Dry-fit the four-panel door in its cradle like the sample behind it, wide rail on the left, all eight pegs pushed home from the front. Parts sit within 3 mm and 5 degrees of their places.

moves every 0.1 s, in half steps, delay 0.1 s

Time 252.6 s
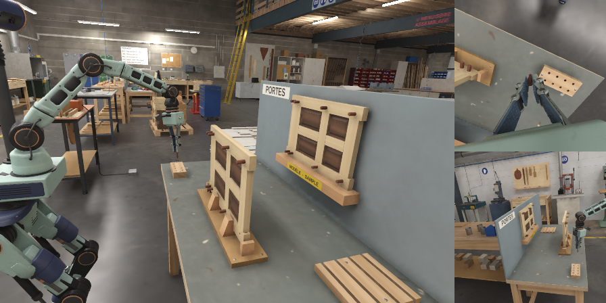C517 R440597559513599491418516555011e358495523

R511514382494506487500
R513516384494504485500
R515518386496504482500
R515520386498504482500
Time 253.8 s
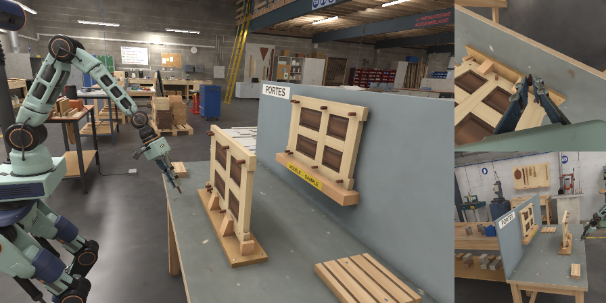C517 R453610484555583488434552554011e356488499

R542526389495486470500
R544524392494484466500
R550524396492480463500
R557526397490478461500
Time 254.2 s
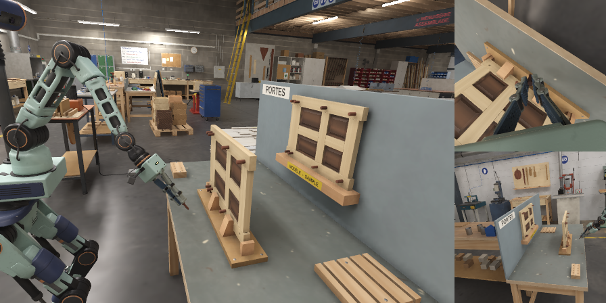C517 R462616461573568493442568545011e369497486

R565526400489474459500e572590411
R570524403487472457500
R575522413483470454500
R580522424478468450500
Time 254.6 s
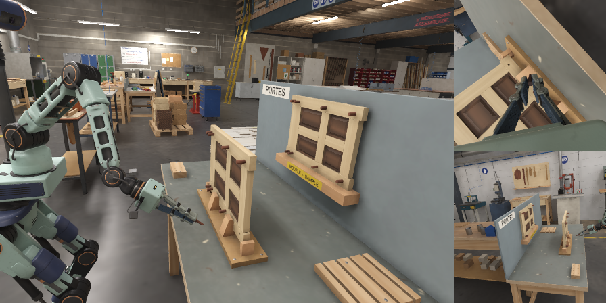C517 R477621440591542505458586529011e384519467

R581520436476466450500
R575518449476468452500
R556512465479474458500
R540510477482480466500
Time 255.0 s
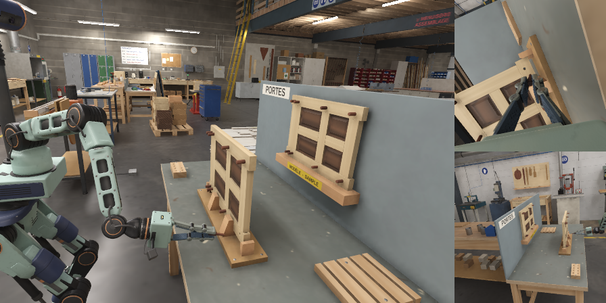C517 R493625427596511525487599507011e390552450

R523502489488490479500
R510500499
hold
hold
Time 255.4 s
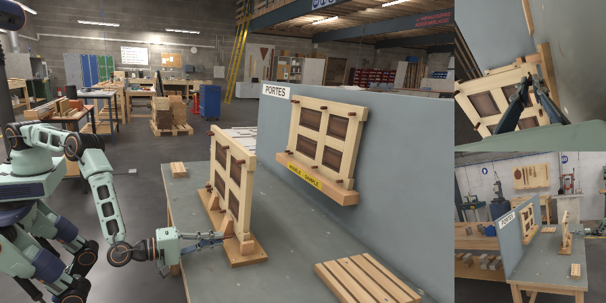C517 R496626425595500531500600500011e389561448

hold
hold
R515498504
R527496507
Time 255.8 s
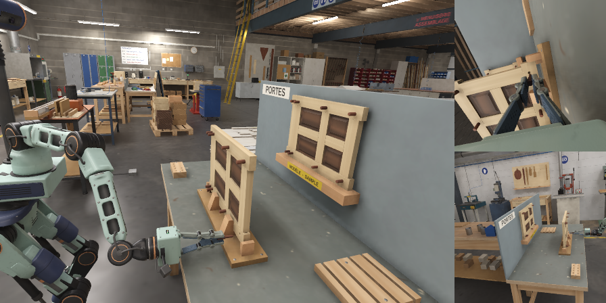C517 R497626425595500531500600500011e389561448

R529498509
R523498507500500498500
R519500506
R517502504
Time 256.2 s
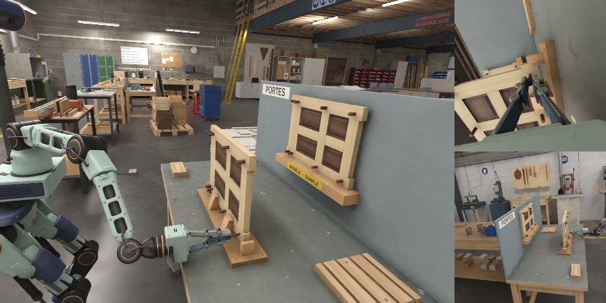C517 R503626427595500531500600500011e390565449

R510500503
hold
hold
R510500503
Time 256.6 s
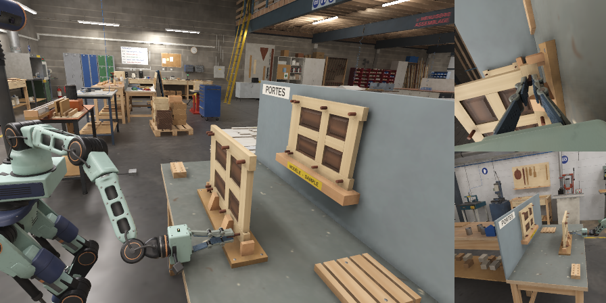C517 R504626428595500531500600500011e390565449

R521500506
R523500507
R521500506
R513500505
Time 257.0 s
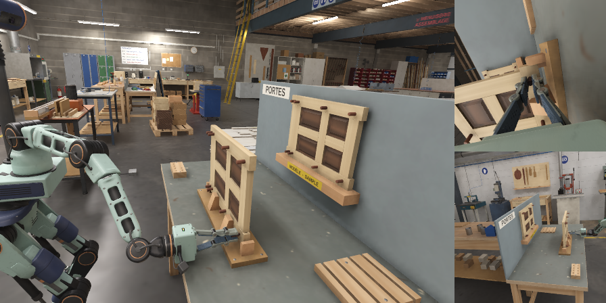C517 R509626429595500531500600500012e390569450

hold
R504500502
hold
R504500502500500500510
hold
